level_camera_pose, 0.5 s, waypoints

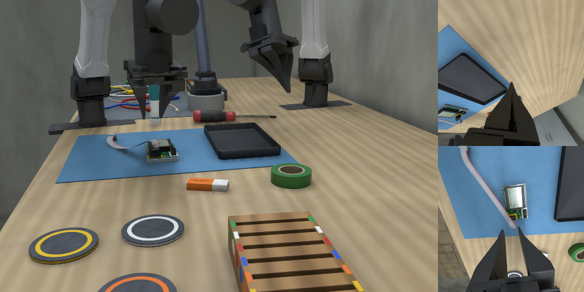R -117 158 725, -4 100 7, 96 1 29, 26. L 137 146 880, 16 92 -36, 81 -33 -48, 0. Camera 248, 0 29 96, 100 2 0
R471540431496600507596501529026 L534536470516592464581467452000

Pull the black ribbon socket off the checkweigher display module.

R477545433495599511597502523026 L512543469512584447550449431000
